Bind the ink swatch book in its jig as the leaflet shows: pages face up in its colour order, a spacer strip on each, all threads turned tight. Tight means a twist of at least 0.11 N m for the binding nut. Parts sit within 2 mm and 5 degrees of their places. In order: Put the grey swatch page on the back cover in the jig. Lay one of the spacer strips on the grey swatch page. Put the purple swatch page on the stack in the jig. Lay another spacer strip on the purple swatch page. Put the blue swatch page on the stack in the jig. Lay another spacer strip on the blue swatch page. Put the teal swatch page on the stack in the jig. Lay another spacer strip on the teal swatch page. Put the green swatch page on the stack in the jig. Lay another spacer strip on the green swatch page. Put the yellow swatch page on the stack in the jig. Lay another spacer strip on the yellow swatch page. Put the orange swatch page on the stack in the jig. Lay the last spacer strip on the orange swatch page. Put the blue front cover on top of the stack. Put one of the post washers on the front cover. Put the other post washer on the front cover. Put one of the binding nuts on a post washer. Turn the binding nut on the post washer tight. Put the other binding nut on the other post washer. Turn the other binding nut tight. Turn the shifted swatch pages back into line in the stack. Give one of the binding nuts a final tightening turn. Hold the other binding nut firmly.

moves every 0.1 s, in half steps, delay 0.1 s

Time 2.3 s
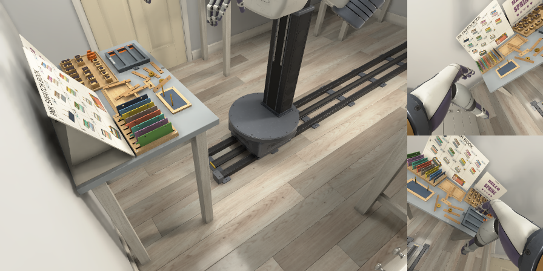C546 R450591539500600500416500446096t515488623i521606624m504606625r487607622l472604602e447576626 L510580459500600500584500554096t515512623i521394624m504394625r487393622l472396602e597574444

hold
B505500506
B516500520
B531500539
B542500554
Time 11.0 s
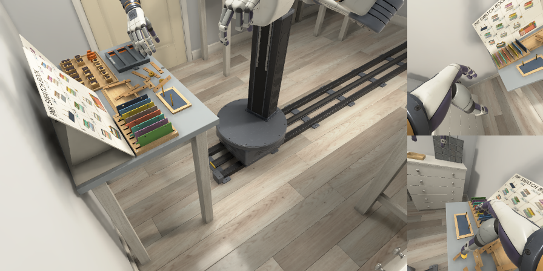C546 R444616487542589483498483402096t515488623i521606624m504606625r487607622l472604602e417582600 L511586433498600497581503558078t515500624i524410625m506406625r490460567l478461559e605576437

L417558505489556505500t500487500i500512500m500512500
L417558505489556505500t500488500i500512500m500512500
L417556505490556507500t500489500i500512500m500512500
L418558504488556508500t500490500i500512500m500512500
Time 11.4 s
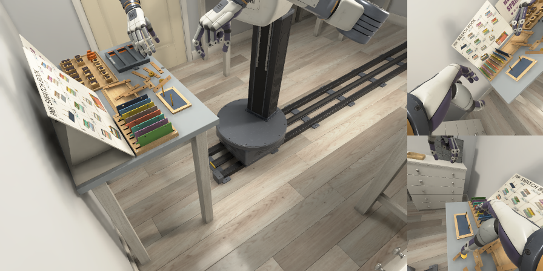C546 R444616487542589484498483402096t515488623i521606624m504606625r487607622l472604602e417582600 L494597433493599491597509522048t515485624i524424626m506421625r490460566l478461559e597583435

L418558504488556508500t500491500i500513500m500512500
L418558504490556507500t500490500i500511500m500512500
L418556504490556507500t500490500i500506500m500511500e438530499
L418558504489556505500t500490500i500504500m500506500e427528503
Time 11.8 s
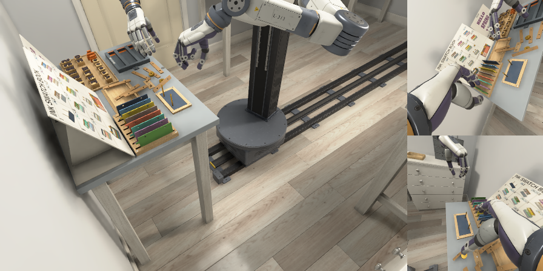C546 R444616487542589484498483402096t515488623i521606624m504606625r487607622l472604602e417582600 L477609434485598488598513482021t515473625i524438626m506436626r490460566l478461559e585590434

L418556504487556506500t500496500m500503500e422530507
L418558504488556508500
L418556504490556507500t500498500
L420556503489554505500
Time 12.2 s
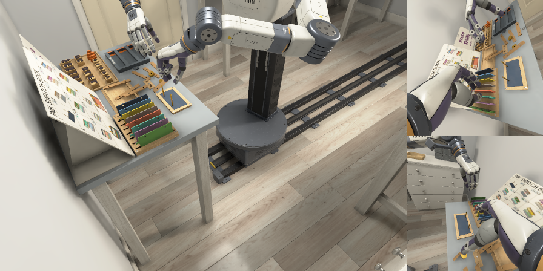C546 R444616487542589484498483402096t515488623i521606624m504606625r487607622l472604602e417582600 L460621434477597489582513445014t515469625i524440626m506439626r490460566l478461559e567596437

L422558502487554506500
L426562501489550505500
L438566499491540504500
L462568498495522502500
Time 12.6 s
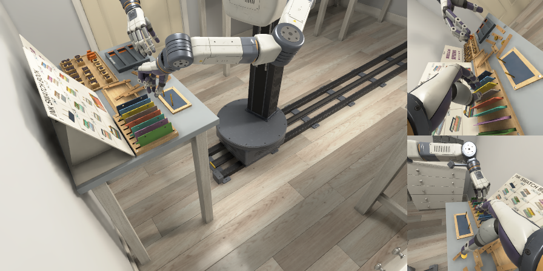C546 R444616487542589484498483402096t515488623i521606624m504606625r487607622l472604602e417582600 L445633435470595492558511419012t515467625i524440626m506439626r490460566l478461559e546600445

L483558497496508502500
L496530495498502501500
hold
hold
